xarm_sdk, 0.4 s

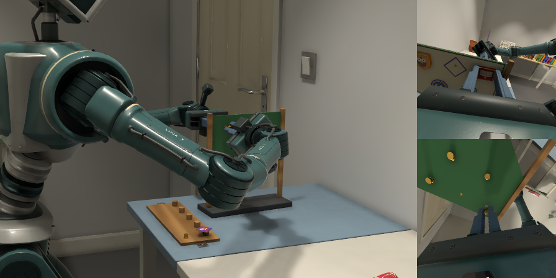R 479 -31 233, 2 100 0, -76 2 -64, 10. L 480 21 234, -2 -100 0, -100 2 0, 35. Base. Camera -292 -1390 522, 45 87 -20, 89 -46 1
right.set_servo_cartesian([479.4, -30.7, 232.8, -90.1, 49.9, -1.5])
right.set_gripper_position(75)
left.set_servo_cartesian([479.9, 20.7, 233.6, 43.2, -89.7, 45.4])
left.set_gripper_position(268)
base.move(0.0, 0.0, 0.0)

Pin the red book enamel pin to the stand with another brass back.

right.set_servo_cartesian([479.0, -24.9, 232.8, -90.2, 49.8, -1.5])
right.set_gripper_position(0)
left.set_servo_cartesian([479.9, 20.6, 233.6, 47.3, -89.7, 41.3])
left.set_gripper_position(1)
base.move(-0.1, 0.0, 0.0)
